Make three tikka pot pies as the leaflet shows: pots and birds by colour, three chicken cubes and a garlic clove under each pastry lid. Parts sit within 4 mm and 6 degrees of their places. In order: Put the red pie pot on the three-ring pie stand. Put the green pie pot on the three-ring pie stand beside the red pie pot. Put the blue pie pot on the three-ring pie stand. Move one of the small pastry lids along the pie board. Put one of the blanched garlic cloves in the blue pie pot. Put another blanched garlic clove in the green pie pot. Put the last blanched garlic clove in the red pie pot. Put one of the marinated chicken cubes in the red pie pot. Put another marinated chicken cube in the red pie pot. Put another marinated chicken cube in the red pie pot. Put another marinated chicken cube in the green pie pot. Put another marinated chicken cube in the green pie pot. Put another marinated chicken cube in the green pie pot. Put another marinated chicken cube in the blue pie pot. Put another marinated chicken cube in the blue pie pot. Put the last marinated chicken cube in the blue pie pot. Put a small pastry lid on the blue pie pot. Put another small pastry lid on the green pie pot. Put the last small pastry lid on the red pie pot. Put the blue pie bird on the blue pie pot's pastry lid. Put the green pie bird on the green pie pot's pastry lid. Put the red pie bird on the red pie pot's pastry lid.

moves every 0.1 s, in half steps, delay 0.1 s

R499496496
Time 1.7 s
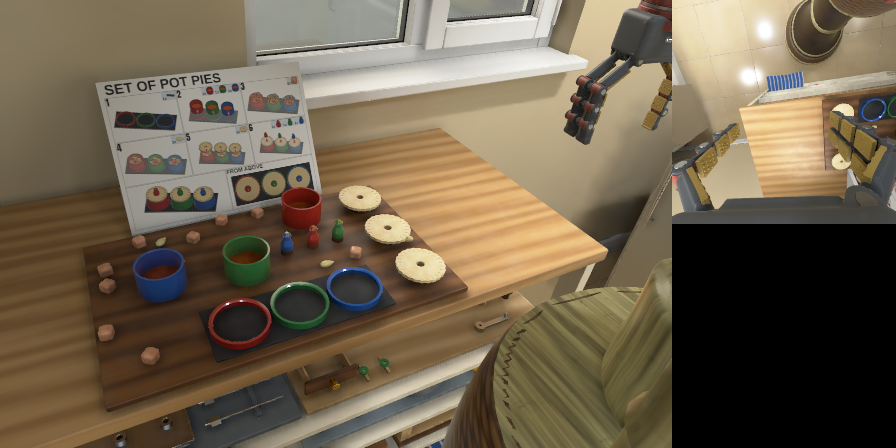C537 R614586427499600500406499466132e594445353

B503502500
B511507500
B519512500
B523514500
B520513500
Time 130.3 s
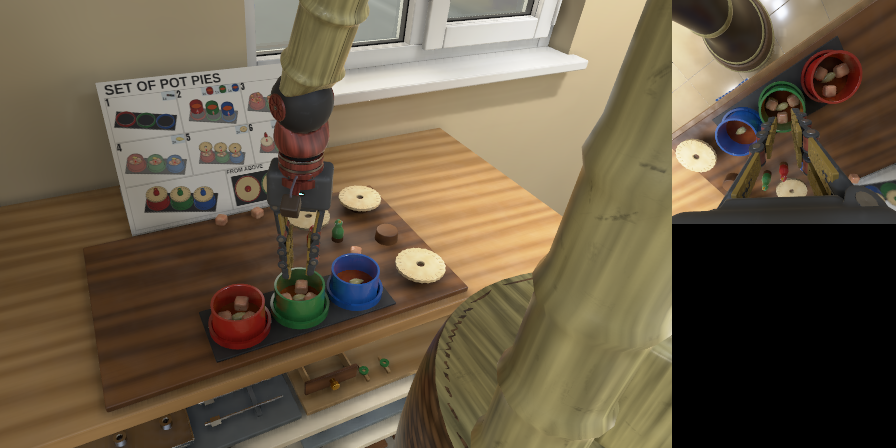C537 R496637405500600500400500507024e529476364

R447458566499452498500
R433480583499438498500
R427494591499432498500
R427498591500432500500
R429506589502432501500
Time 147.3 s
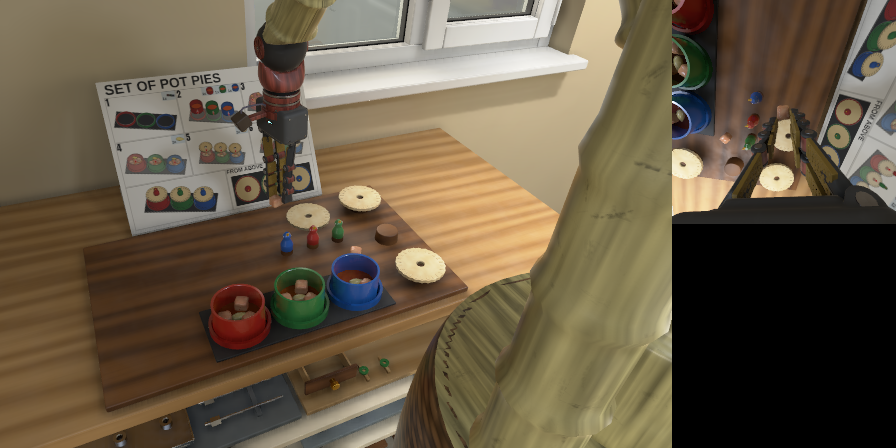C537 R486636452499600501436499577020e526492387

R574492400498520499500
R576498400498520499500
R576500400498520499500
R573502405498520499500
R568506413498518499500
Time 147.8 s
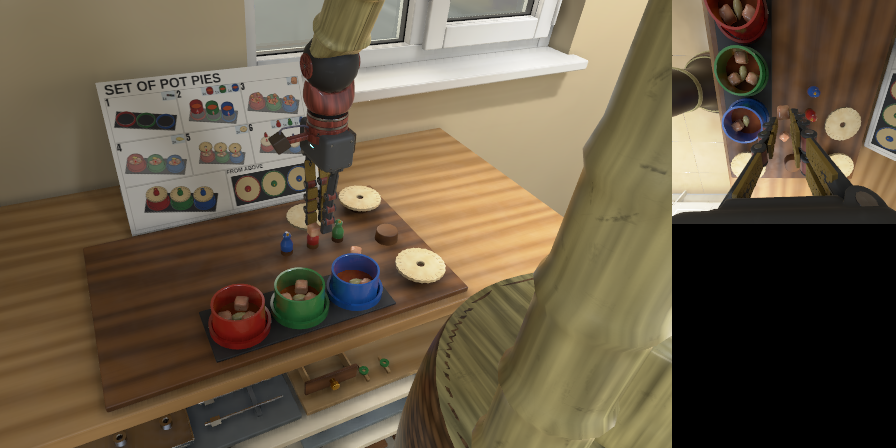C537 R506635426500600501452499588020e536478374

R551512434498514499500
R533516457498508501500
R517510480498504501500
R506502494
R502498499499500498500
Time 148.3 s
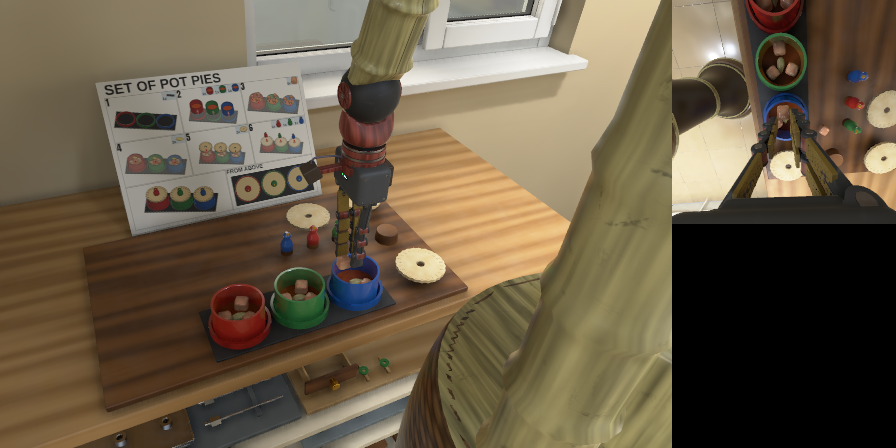C537 R518638411499600500462500592020e541475370

hold
Re503506495
hold
hold
hold
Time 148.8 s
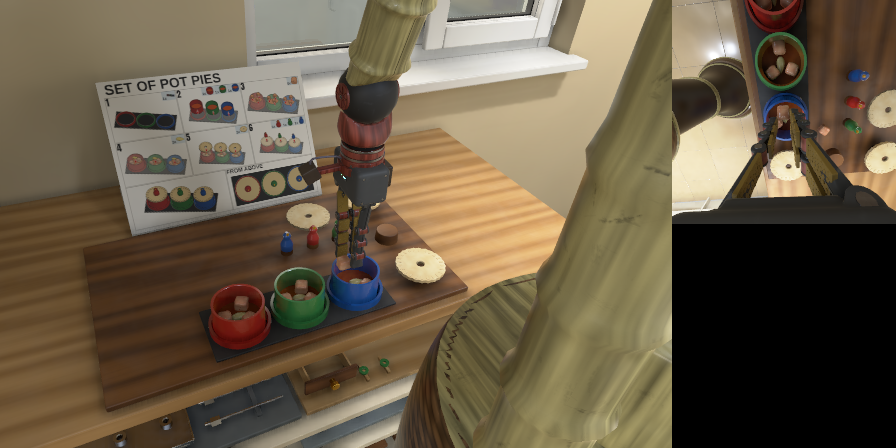C537 R518638411500600500462500592020e541475369

R502496499
hold
hold
R504502501
R503508503
R502514501
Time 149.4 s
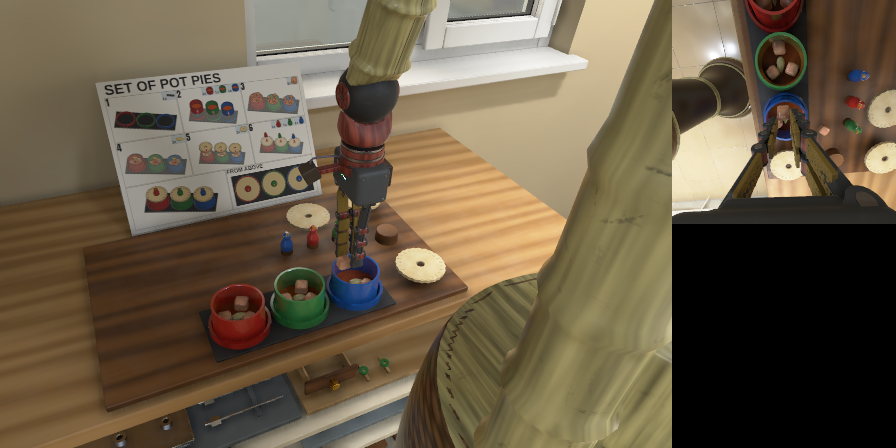C537 R518638412500600500462500592020e541475369

R502518499
R502524499
R502526499
R504526499
R504524499
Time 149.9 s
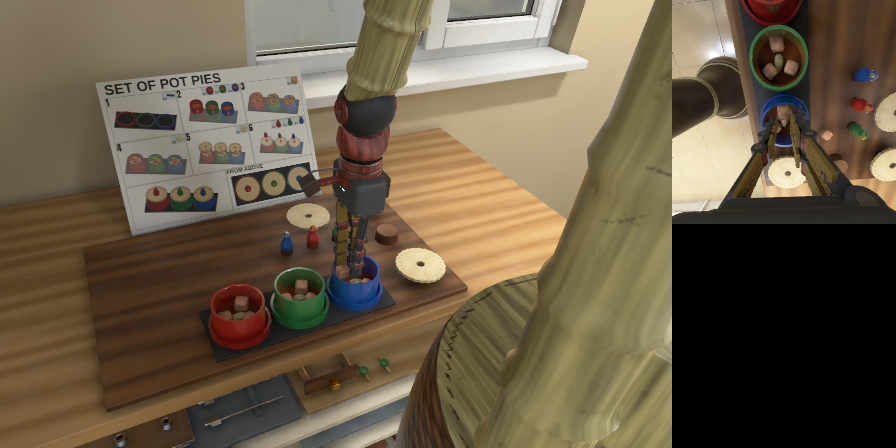C537 R518645412501600500462501592020e539480373

R503522497
R501518498
R502510499
R504502499501500502504
R504498499
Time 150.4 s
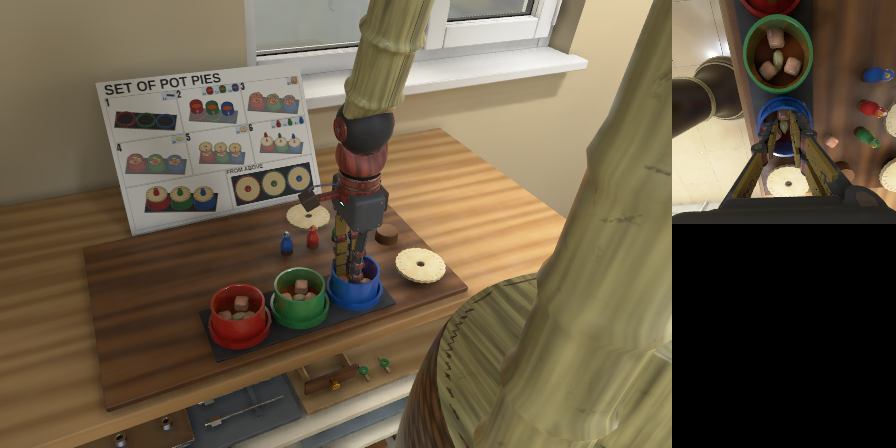C537 R518651412501600500462501592020e537485375

hold
hold
hold
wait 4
R500498500
hold
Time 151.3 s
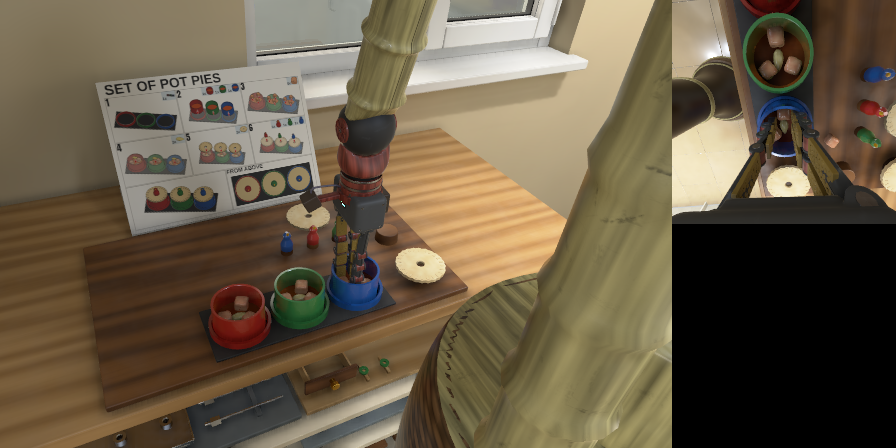C537 R518651412500600500462500592024e538485376

hold
hold
R501480498
R501460498
R502432499
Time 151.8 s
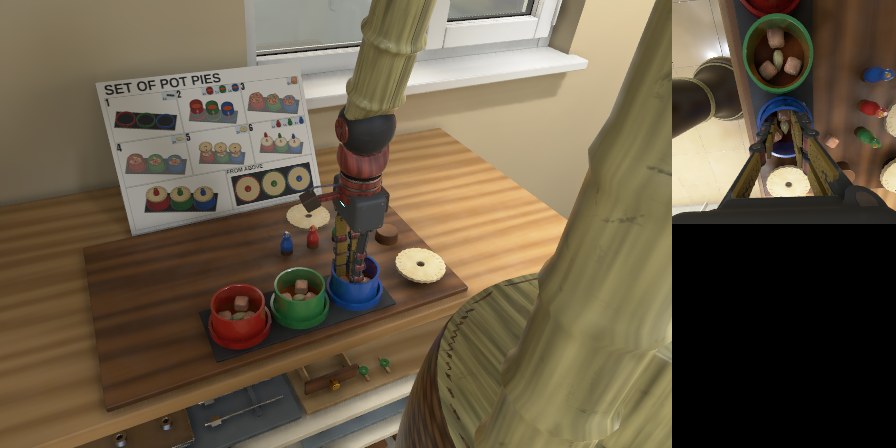C537 R518650412500600500462500592024e538484375

R502416499500498500510
R503414503499486502500
R505424509497470503500
R506438519494446506500
R504452526490426509500
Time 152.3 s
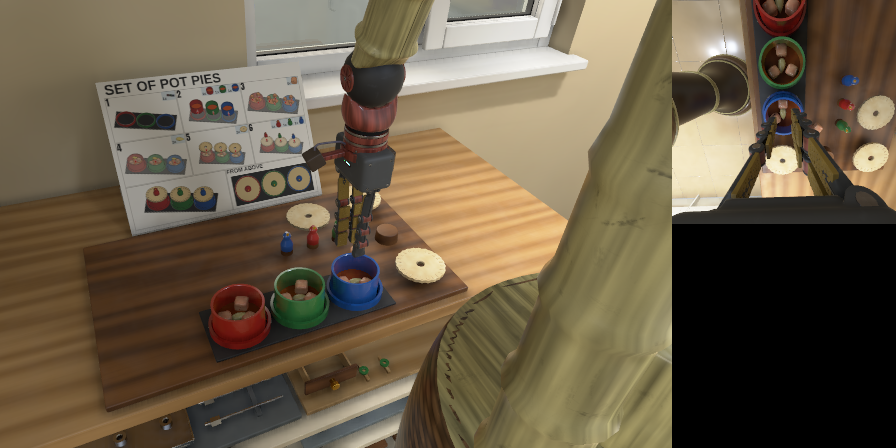C537 R518631413498600500452499588026e543471366

R505468530486414510500
R505480532486410508500
R505490530485408505500
R505496530484408503500
R506498527484408501500
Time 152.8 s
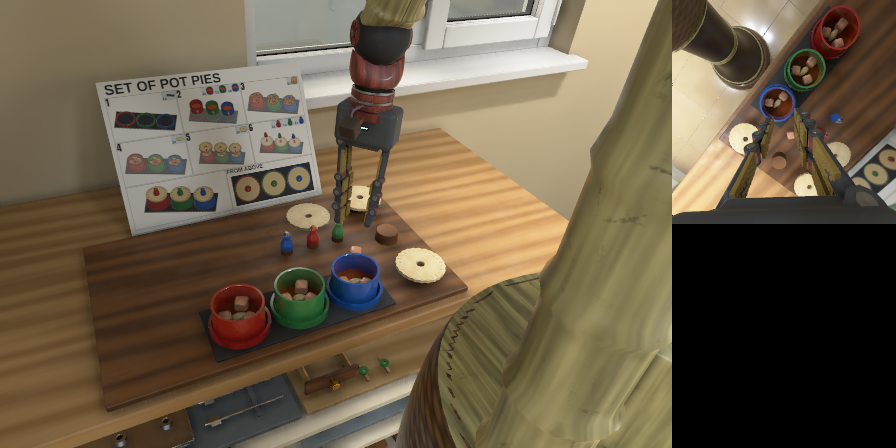C537 R518623421496599485404500530034e546471372

R507498529485410498500
R507502529484410496500
R507510529486408494500
R505524532487408491500
R505538532490410488500
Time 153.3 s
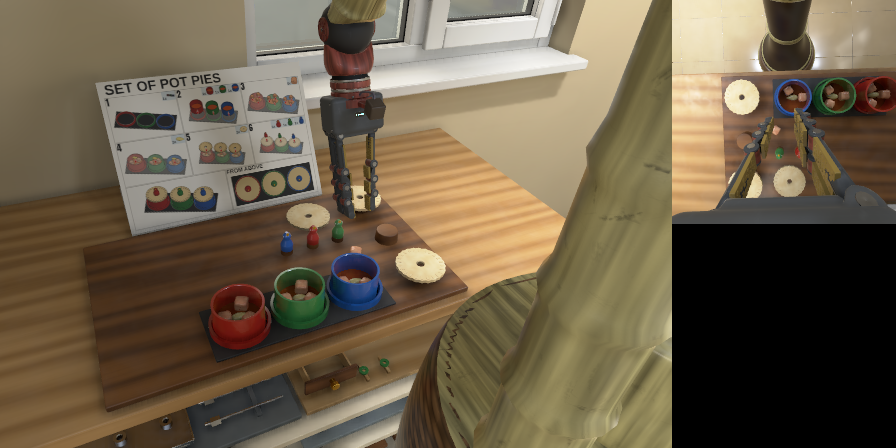C537 R519625429516595474415500448034e538480383

R505554532492412486500
R505566530494418487500
R504574522497436490500
R504574513500458494500
R504558505503478497500
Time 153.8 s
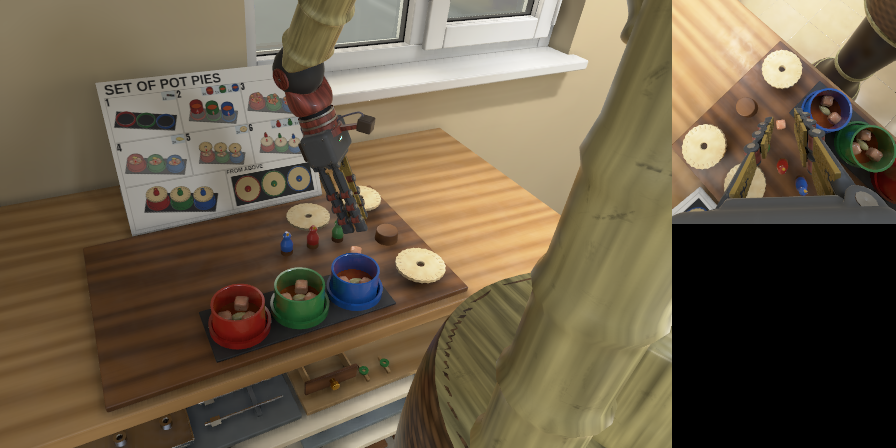C537 R520640438541590487473499404034e526496388

R502536499
R501514498
hold
hold
Re502518501
